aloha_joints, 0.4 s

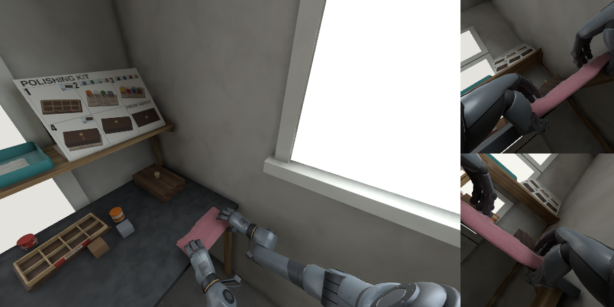R joints 14 29 -38 52 13 40 22, 626 -232 -3, 68 40 -62, 53 31 79, 47, tips 17 16 123, 26 79 125, 6 80 124, -15 79 121. L joints 35 -7 -99 34 -44 -83 135, 545 -80 -2, 77 15 -62, -61 -11 -79, 48, tips 17 -14 123, 26 -79 125, 6 -79 125, -15 -79 121. Torso joints 724. Base. Head -25 32. Camera 132 -38 721, 77 -36 -53, -42 -91 0
[0.611, -0.116, -1.724, 0.600, -0.773, -1.448, 2.359, 0.50, 0.017, -0.014, 0.123, 0.026, -0.079, 0.125, 0.006, -0.079, 0.125, -0.015, -0.079, 0.121, 0.237, 0.505, -0.657, 0.903, 0.220, 0.706, 0.389, 0.49, 0.017, 0.016, 0.123, 0.026, 0.079, 0.125, 0.006, 0.080, 0.124, -0.015, 0.079, 0.121, 0.724, 0.000, 0.000, 0.000, -0.438, 0.559]

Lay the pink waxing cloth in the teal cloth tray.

[0.612, -0.086, -1.713, 0.668, -0.780, -1.473, 2.330, 0.41, 0.017, -0.015, 0.123, 0.026, -0.071, 0.125, 0.006, -0.071, 0.125, -0.015, -0.072, 0.121, 0.206, 0.525, -0.637, 0.965, 0.211, 0.677, 0.385, 0.37, 0.017, 0.021, 0.123, 0.026, 0.072, 0.125, 0.006, 0.073, 0.124, -0.015, 0.072, 0.121, 0.724, 0.000, 0.000, 0.000, -0.438, 0.559]
